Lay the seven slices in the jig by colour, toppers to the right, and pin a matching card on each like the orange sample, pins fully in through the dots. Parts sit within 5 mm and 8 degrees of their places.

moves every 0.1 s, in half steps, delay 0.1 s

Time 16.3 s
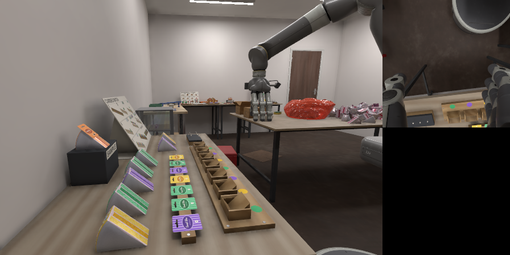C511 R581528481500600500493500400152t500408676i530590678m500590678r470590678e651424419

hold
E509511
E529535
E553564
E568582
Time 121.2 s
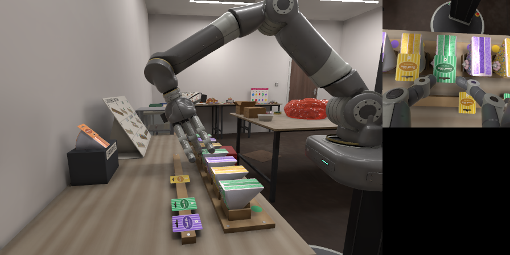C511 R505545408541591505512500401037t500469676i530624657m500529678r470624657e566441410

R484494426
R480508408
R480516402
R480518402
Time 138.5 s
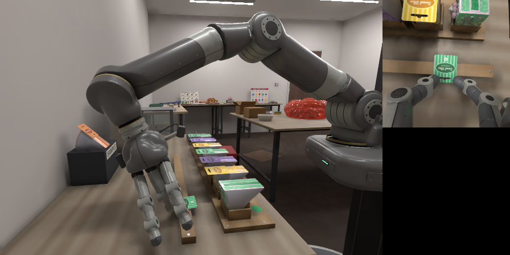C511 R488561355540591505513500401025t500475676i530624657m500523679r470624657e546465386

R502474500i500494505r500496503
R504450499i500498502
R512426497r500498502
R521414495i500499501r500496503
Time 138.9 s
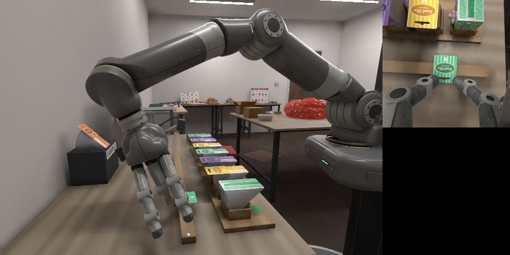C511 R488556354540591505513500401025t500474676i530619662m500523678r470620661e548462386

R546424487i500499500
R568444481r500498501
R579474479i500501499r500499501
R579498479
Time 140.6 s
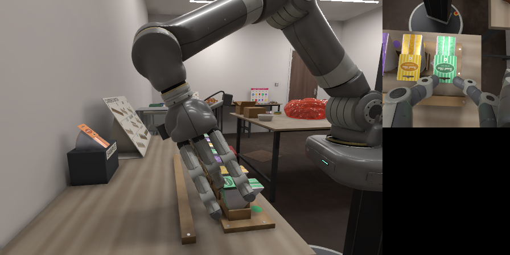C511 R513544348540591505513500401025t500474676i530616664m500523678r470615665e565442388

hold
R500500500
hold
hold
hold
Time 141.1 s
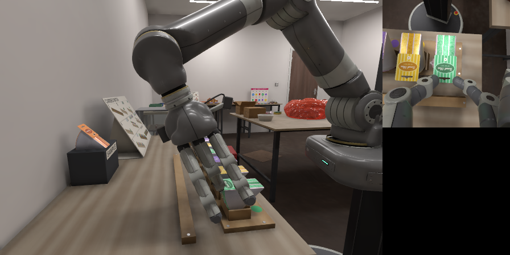C511 R513545348540591505513500401025t500474676i530616664m500523678r470615665e564443388

Rt500501499i500505496m500497499r500501499
Rt500499500m500501500r500505496
Rt500496500i500505496m500505500r500508493
Rt500495500i500505495m500506500r500508493
Ri500504496m500505500
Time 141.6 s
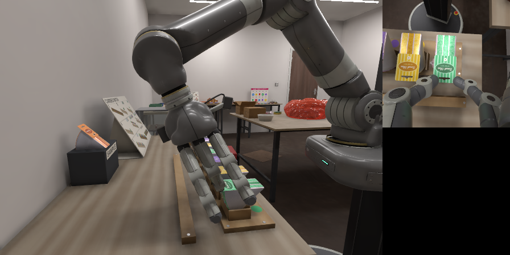C511 R513545348540591505513500401030t500472676i530621660m500525678r470621660e564443388

Ri500504496
Ri500503497
hold
R500494500
R500484500i500503497
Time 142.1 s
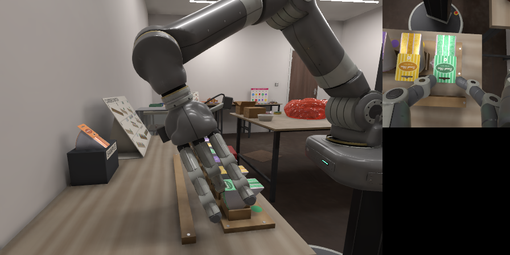C511 R513545348540591505513500401037t500469676i530619662m500529678r470624657e564443388

R500476500i500503497
R500472500i500503497
R500478500i500507494
hold
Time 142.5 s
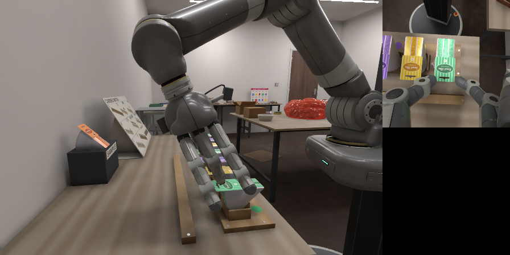C511 R513540348540591505513500401037t500469676i530617663m500529678r470624657e566441388

Ri500508493
Ri500503497
hold
Rt500497502m500503501
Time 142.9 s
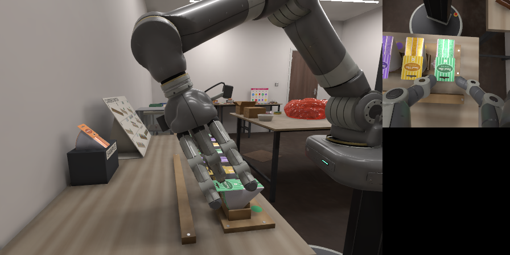C511 R513539348540591505513500401037t500469676i530625657m500529678r470624657e566441388

Rt500482505m500518504
Rt500460506m500539505
Rt500447500m500552500
Rt500456495m500539496
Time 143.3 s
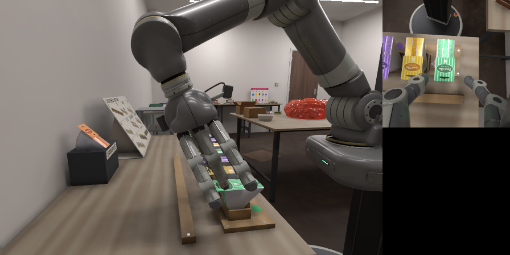C511 R513539348540591505513500401089t500444682i530625657m500557684r470624657e566441388

Rm500524494
Rt500487495
hold
hold
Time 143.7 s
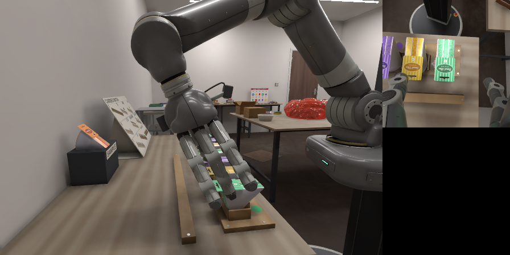C511 R513539348540591505513500401152t500410677i530625657m500589678r470624657e566441388

R498496525500508502500t500507500m500492500
R497492554503514503500t500511500m500488500
R495494580503520505500t500511500m500489500
R492500595503526505500t500509499m500490499
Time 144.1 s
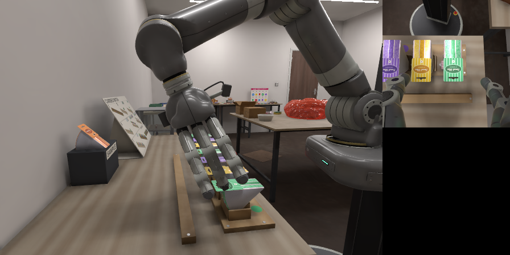C511 R512539353539592504508501400143t500415677i530625657m500581679r470624657e568439390

R490502603506528507500t500507499m500489499
R491502607506528507500t500506500m500489500
R493504605506528507500t500506500m500488500
R491506605506530507500t500507499m500487500
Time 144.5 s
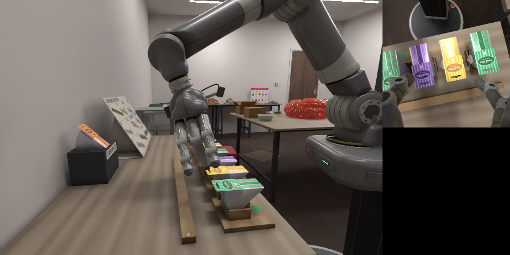C511 R510539375535594499487504401120t500425676i530625657m500568678r470624657e574434399

R493506605506528507500t500508499m500488500
R493506605506528507500t500509500m500488500
R491504607506528507500t500509500m500488496
R491504605506528507500t500509500m500488492
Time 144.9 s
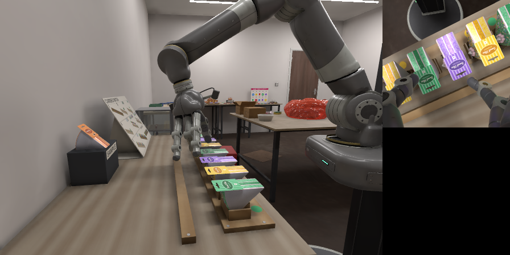C511 R508541402529596495462507408093t500434676i530625657m500551678r470624657e577432406

R493506605506528507500t500510500m500487485e507498521
R493506605506528509500t500510500m500488486
R492506603506528509500t500510500m500489491
R491506607506528507500t500511495m500490496
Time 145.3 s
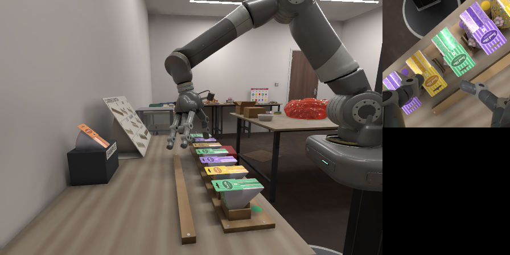C511 R506542425522597494442508419065t500445676i530625657m500533662r470624657e579432411

R491506605506528507500t500512490m500489499
R492506603506528509500t500512486m500488500
R495506604506528509500t500513486m500495500
R493506605506528507500t500510491m500495500
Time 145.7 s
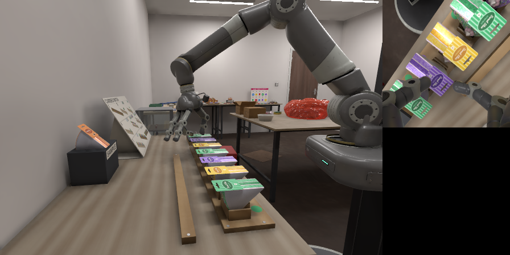C511 R504543446516598493427507432040t500459667i530625657m500522660r470624657e577434418

R491506605506530507500t500507496
R492506603506528509500t500505499
R492506603506528509500t500505500
R493508605506528509500t500508500
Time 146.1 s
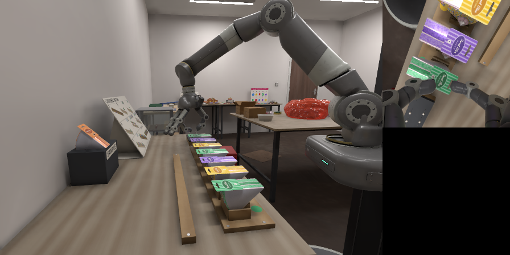C511 R503544469510599494413505450025t500469657i530625657m500518660r470624657e575439427

R492514603506528507500
R492516601506528507500t500505500
R492522595506526509500t500504500
R494530584506524509500t500504500
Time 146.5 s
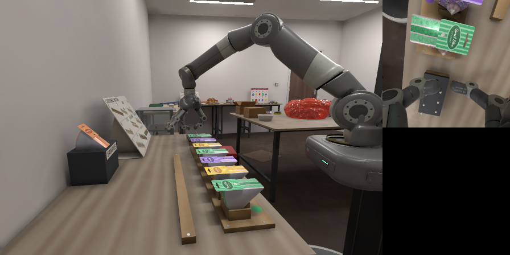C511 R500548495503600497404502473017t500477658i530625657m500517660r470624657e571446436

R496532559505520505500t500500499i500498502m500498499r500498502
R495532532503514503500t500502500i500500501m500499500r500501500
R497520513503506503500t500501499i500498502m500498499r500498502
R501510504503502503500t500502500i500500499m500501500r500500499
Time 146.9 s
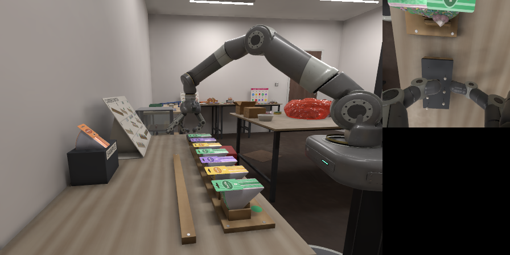C511 R499555506500600499401500487014t500479658i530625657m500516660r470625657e568453443

hold
R500500498i500503497r500504496
Ri500503497r500503497
Ri500503497r500503497
R500502500i500503497
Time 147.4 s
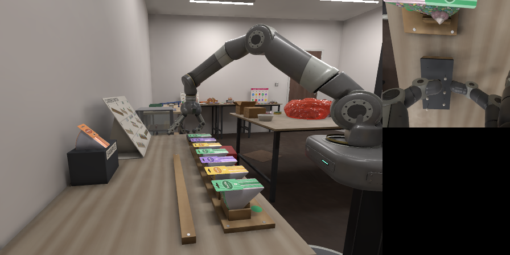C511 R500555507498600500401498487013t500480658i530620661m500517660r470620661e568452443

R500508498i500503497r500503497
R500514498i500503497r500506495
R500516500i500503497
R500514500i500507494r500505496
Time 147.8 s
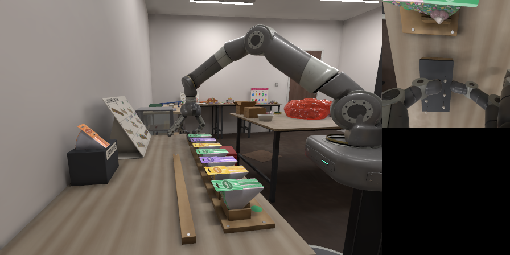C511 R499557506498600500401498487013t500480658i530618663m500517660r470619662e568453443

R500508500r500503497
Ri500508493
Ri500503497
hold
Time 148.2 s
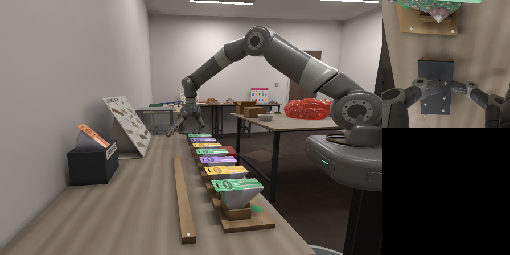C511 R499559506498600500401498487013t500480658i530625657m500517660r470624657e567453444

Rt500504500m500496500
Rt500505500
Rm500495500
Rt500504500m500495500
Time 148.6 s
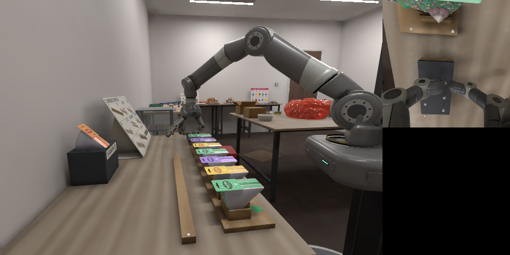C511 R499559506498600500401498487008t500483658i530625657m500515660r470625657e567453444

Rt500503500m500495500
Rt500504500m500495500
R500496500t500504500
R500476500t500504500
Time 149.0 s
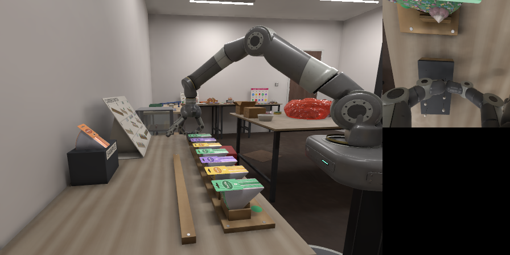C511 R499559506498600500401498487000t500487658i530625657m500509660r470625657e567453444

R501454494t500500499i500498501m500498498r500498501
R507442469i500494505m500497498r500494505
R514446441i500494505r500494505
R517452420t500502499m500497499
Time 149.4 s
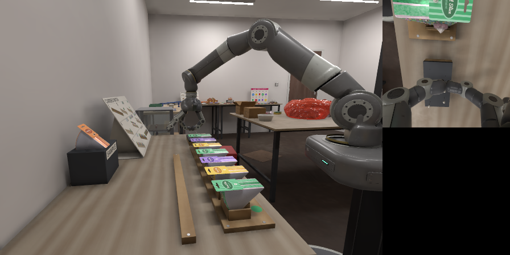C511 R500549502498600500401498487000t500487658i530621660m500509660r470621660e570449440

R521462410i500495504r500495504
R521468408i500495504r500495504
R520472406
R522474404
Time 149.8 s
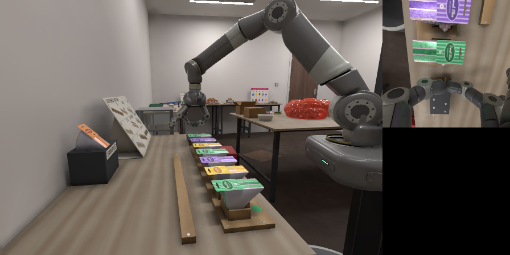C511 R505541482498600500401498487000t500487658i530615664m500509660r470615664e579436428

R522478404
R520486406
R519496411
R516510432
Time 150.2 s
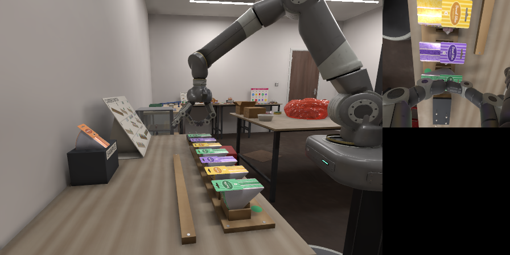C511 R510537461498600500401498487000t500487658i530614666m500509660r470614665e588428417

R512520456
R505520478
R500512492
R500506498
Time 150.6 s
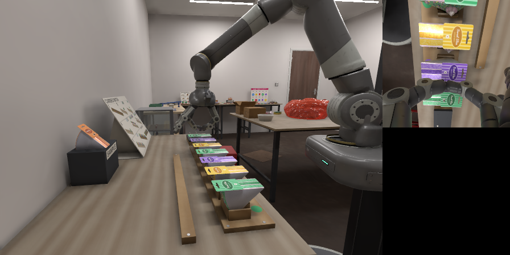C511 R512540452498600500401498487000t500487658i530614666m500509660r470614666e592426413

R500504500
hold
hold
hold
R500506500
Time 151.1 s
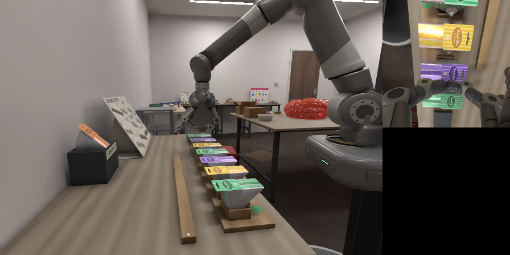C511 R512541452498600500401498487000t500487658i530614666m500509660r470614666e591426413

R501512498
R501514498
R500512498
R500512500
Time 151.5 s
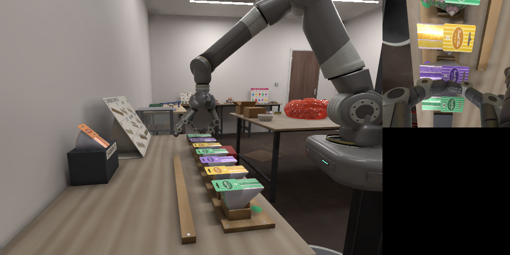C511 R512544452498600500401498487000t500487658i530614666m500509660r470614666e590426413

R500510502
R500508502
R500504500
hold
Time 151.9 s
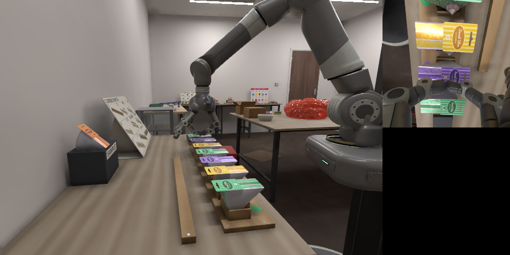C511 R512546452498600500401498487000t500487658i530614666m500509660r470614666e589427414

hold
hold
R500506500
R500512500
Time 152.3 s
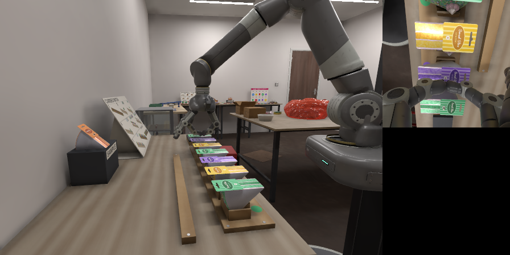C511 R512546452498600500401498487000t500487658i530614666m500509660r470614666e589427414

R500510500
hold
R500502500
hold
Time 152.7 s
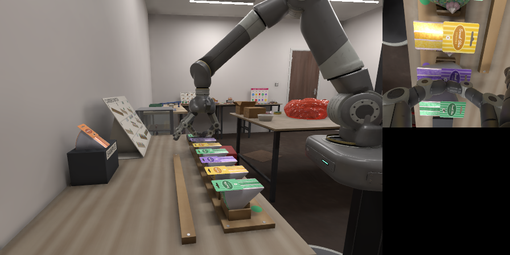C511 R512547452498600500401498487000t500487658i530614666m500509660r470614666e589427414

hold
hold
R500504500
R500508500
R500512500
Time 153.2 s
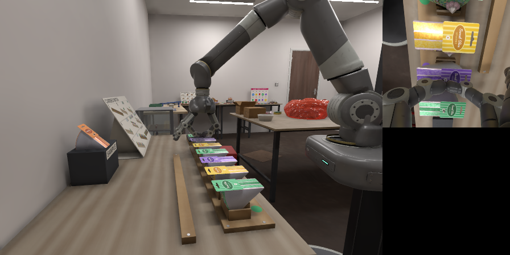C511 R512547452498600500401498487000t500487658i530614666m500509660r470614666e589427414

R500512500
R500508500
hold
R500500500
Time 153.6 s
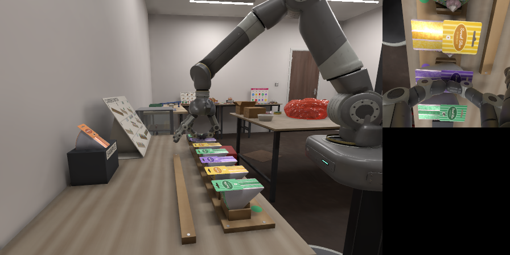C511 R512549452499600500401499487000t500487658i530614666m500509660r470614666e588428415

R500498500
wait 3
Rt500501499m500498499
Rt500499500m500499500
Rt500498500m500502500
Rt500497500m500503500
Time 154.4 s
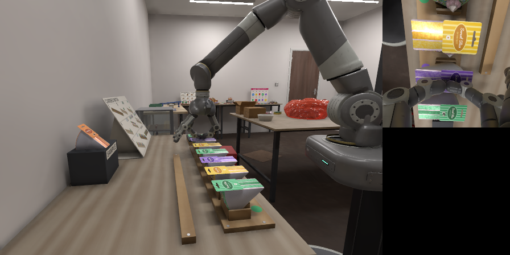C511 R512549452498600500401498487000t500487658i530614666m500508660r470614666e588428414

Rt500494500i500505496m500509500r500505496
Ri500508494m500507500r500508494
Ri500508493r500508494
Ri500506495r500506495
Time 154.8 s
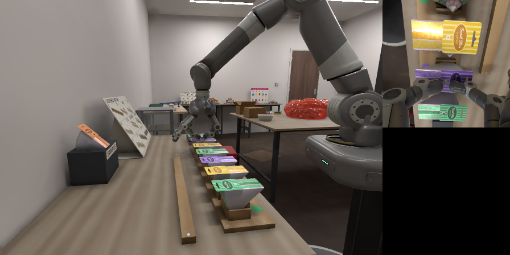C511 R512549452498600500401498487011t500482658i530620661m500516660r470620661e588428414

hold
hold
R499488506i500501499r500503497
R500470516r500504496
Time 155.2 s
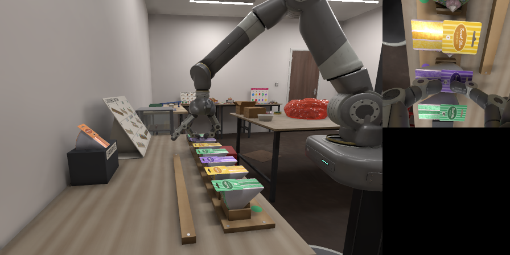C511 R512549452498600500401498487013t500481658i530624657m500517660r470621660e588428414

R499466539
R497480571
R494498592r500503497
R496510600
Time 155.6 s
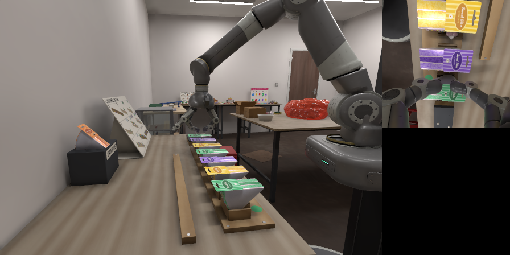C511 R511544464498600500401498487013t500481658i530625657m500517660r470621660e588428417

R496516600
R494520600e461536544
R494524600r500503497
R495524598
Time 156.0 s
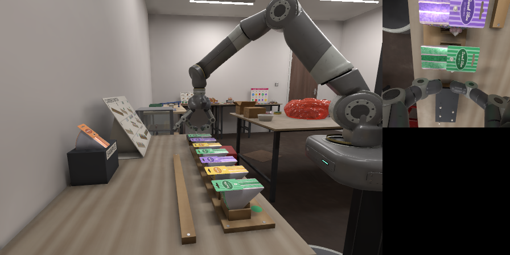C511 R510547483499600499401499487013t500481658i530625657m500517660r470621661e580435427

R496524594
R495524588r500503497
R495522571
R498518550r500503497
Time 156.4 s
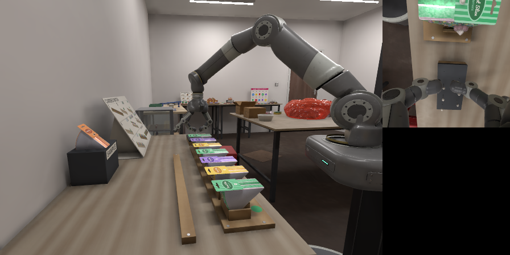C511 R509553506499600499401499487013t500480658i530625657m500517660r470619662e574445440

R498512527r500503497
R498508511r500503497
R499504504r500503497
Rr500504496
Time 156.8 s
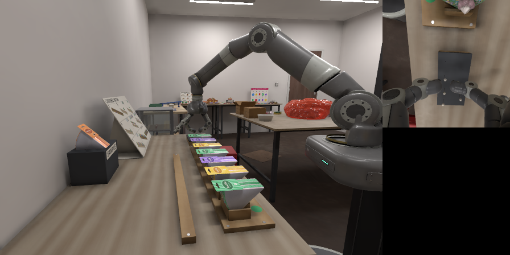C511 R508555512499600500401499487013t500480658i530625657m500517660r470616664e572450444

hold
Rr500506495
hold
R502504500
R502512500r500505496
R500516500r500505496
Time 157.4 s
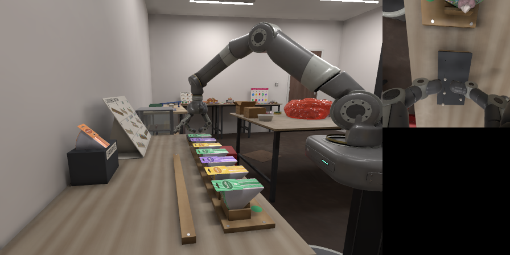C511 R508555512498600500401498487013t500480658i530625657m500517660r470618663e572450444

R500516500r500505496
R500510500r500504496
R500504500
hold
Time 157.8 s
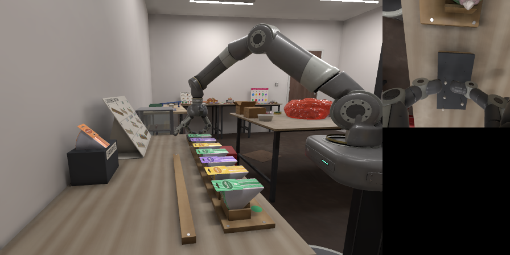C511 R509559512498600500401498487013t500480658i530625657m500517660r470623659e571451445

hold
Rt500505500m500495500
hold
Rt500505500m500495500
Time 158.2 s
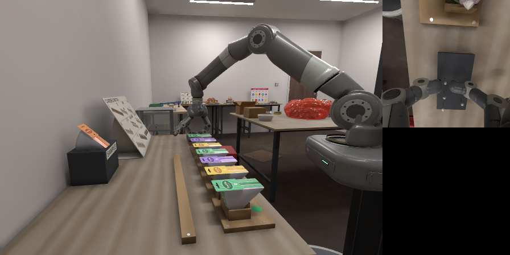C511 R508559512498600500401498487009t500482658i530625657m500515661r470624657e571451445

Rt500504500m500494500
Rt500504500m500495500
Rt500504500m500496500
R500486500t500501499m500499499
